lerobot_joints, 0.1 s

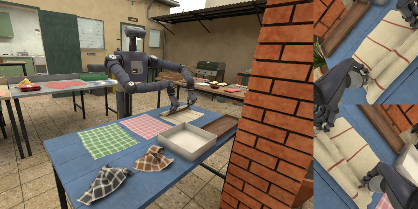R joints 60 3 -75 78 45 -86 54, 501 85 60, -36 -10 -93, 89 25 -37, 0, tips 13 44 125, 22 51 126, 4 50 127, -13 47 122, -28 49 110. L joints 65 62 -83 99 68 -64 30, 496 318 60, -37 7 -93, -91 18 37, 0, tips 16 -52 121, 24 -61 127, 5 -38 120, -12 -46 122, -28 -49 109. Torso joints 723. Base. Camera 1330 -852 529, -70 64 -32, 67 74 4
{"right_j1.pos": 59.7, "right_j2.pos": 2.6, "right_j3.pos": -74.8, "right_j4.pos": 78.1, "right_j5.pos": 45.1, "right_j6.pos": -86.4, "right_j7.pos": 53.9, "right_grip.pos": 0, "right_thumb_x.pos": 13.4, "right_thumb_y.pos": 44.1, "right_thumb_z.pos": 124.9, "right_index_x.pos": 21.7, "right_index_y.pos": 51.0, "right_index_z.pos": 125.9, "right_middle_x.pos": 3.9, "right_middle_y.pos": 50.1, "right_middle_z.pos": 126.5, "right_ring_x.pos": -12.5, "right_ring_y.pos": 47.1, "right_ring_z.pos": 122.0, "right_little_x.pos": -28.1, "right_little_y.pos": 48.9, "right_little_z.pos": 109.6, "left_j1.pos": 65.1, "left_j2.pos": 62.3, "left_j3.pos": -83.0, "left_j4.pos": 99.5, "left_j5.pos": 68.5, "left_j6.pos": -63.7, "left_j7.pos": 29.7, "left_grip.pos": 0, "left_thumb_x.pos": 16.1, "left_thumb_y.pos": -52.3, "left_thumb_z.pos": 121.3, "left_index_x.pos": 23.7, "left_index_y.pos": -61.3, "left_index_z.pos": 127.1, "left_middle_x.pos": 5.0, "left_middle_y.pos": -38.2, "left_middle_z.pos": 120.3, "left_ring_x.pos": -12.4, "left_ring_y.pos": -46.5, "left_ring_z.pos": 122.0, "left_little_x.pos": -27.8, "left_little_y.pos": -48.7, "left_little_z.pos": 109.3, "t1.pos": 723.2, "forward.pos": 0.0, "left.pos": 0.0, "turn_left.pos": 0.0}

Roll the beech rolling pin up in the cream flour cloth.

{"right_j1.pos": 59.8, "right_j2.pos": 1.1, "right_j3.pos": -74.5, "right_j4.pos": 73.1, "right_j5.pos": 46.4, "right_j6.pos": -85.3, "right_j7.pos": 51.0, "right_grip.pos": 0, "right_thumb_x.pos": 20.6, "right_thumb_y.pos": 86.5, "right_thumb_z.pos": 100.2, "right_index_x.pos": 17.5, "right_index_y.pos": 25.7, "right_index_z.pos": 112.8, "right_middle_x.pos": 5.1, "right_middle_y.pos": 34.9, "right_middle_z.pos": 118.3, "right_ring_x.pos": -12.5, "right_ring_y.pos": 47.0, "right_ring_z.pos": 122.1, "right_little_x.pos": -28.0, "right_little_y.pos": 48.8, "right_little_z.pos": 109.6, "left_j1.pos": 65.0, "left_j2.pos": 59.8, "left_j3.pos": -83.3, "left_j4.pos": 95.3, "left_j5.pos": 69.5, "left_j6.pos": -64.4, "left_j7.pos": 27.7, "left_grip.pos": 0, "left_thumb_x.pos": 20.6, "left_thumb_y.pos": -81.8, "left_thumb_z.pos": 101.7, "left_index_x.pos": 19.2, "left_index_y.pos": -32.8, "left_index_z.pos": 114.9, "left_middle_x.pos": 5.1, "left_middle_y.pos": -36.9, "left_middle_z.pos": 119.6, "left_ring_x.pos": -12.4, "left_ring_y.pos": -46.4, "left_ring_z.pos": 122.1, "left_little_x.pos": -27.7, "left_little_y.pos": -48.7, "left_little_z.pos": 109.3, "t1.pos": 723.2, "forward.pos": 0.0, "left.pos": 0.0, "turn_left.pos": 0.0}
